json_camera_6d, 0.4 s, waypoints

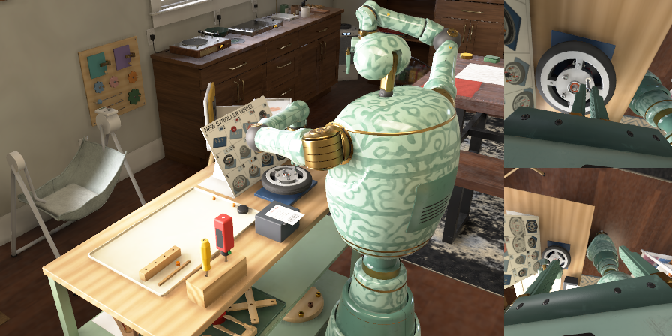R 423 -365 1919, 3 88 47, 98 8 -20, 110. L 171 -24 1988, 2 88 47, 80 27 -54, 10. Base. Camera 1050, -3 -88 -47
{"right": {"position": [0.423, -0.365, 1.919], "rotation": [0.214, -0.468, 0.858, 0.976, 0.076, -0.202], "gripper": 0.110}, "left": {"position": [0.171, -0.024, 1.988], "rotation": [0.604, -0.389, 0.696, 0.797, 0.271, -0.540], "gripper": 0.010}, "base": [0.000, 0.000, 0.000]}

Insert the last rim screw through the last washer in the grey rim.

{"right": {"position": [0.423, -0.365, 1.919], "rotation": [0.213, -0.469, 0.857, 0.976, 0.072, -0.203], "gripper": 0.110}, "left": {"position": [0.169, -0.020, 1.990], "rotation": [0.605, -0.389, 0.695, 0.796, 0.262, -0.546], "gripper": 0.000}, "base": [0.000, 0.000, 0.001]}
